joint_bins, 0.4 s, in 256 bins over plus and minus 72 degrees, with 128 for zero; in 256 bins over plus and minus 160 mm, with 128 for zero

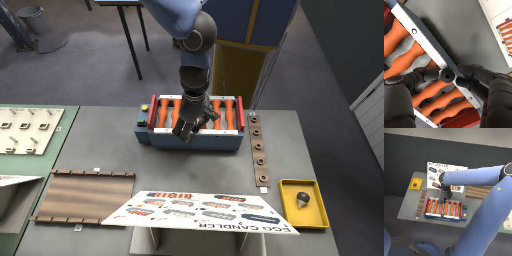R joints 123 15 -132 119 -48 13 -149, 631 -26 951, 0 0 -100, 92 -40 0, 35, tips 0 -30 159, 15 28 160, -15 28 160. Torso joints 697. Base. Camera 1013 112 1570, -52 -20 -83, -34 94 -2

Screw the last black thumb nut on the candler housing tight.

128 128 128 128 128 128 128 40 128 132 128 128 123 129 128 122 128 128 128 128 128
